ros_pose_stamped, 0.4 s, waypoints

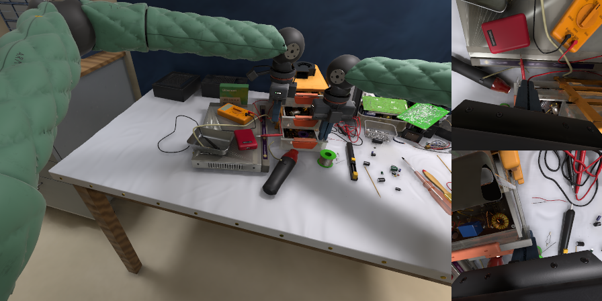R 807 -107 798, 0 0 -100, 18 -98 0, 2. L 782 51 858, 0 0 -100, 100 0 0, 1. Camera 145 24 1233, 74 22 -64, 28 -96 0
right_pose: {position: {x: 0.8069, y: -0.1067, z: 0.7982}, orientation: {x: -0.996, y: -0.093, z: 0.000, w: 0.001}}
right_gripper: {position: 0.0021}
left_pose: {position: {x: 0.7822, y: 0.0511, z: 0.8576}, orientation: {x: -0.707, y: -0.707, z: 0.000, w: 0.000}}
left_gripper: {position: 0.0011}

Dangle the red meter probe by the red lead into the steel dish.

right_pose: {position: {x: 0.8071, y: -0.1078, z: 0.7965}, orientation: {x: -0.996, y: -0.091, z: 0.000, w: 0.000}}
right_gripper: {position: 0.0000}
left_pose: {position: {x: 0.7824, y: 0.0498, z: 0.8605}, orientation: {x: -0.707, y: -0.707, z: 0.002, w: 0.002}}
left_gripper: {position: 0.0000}
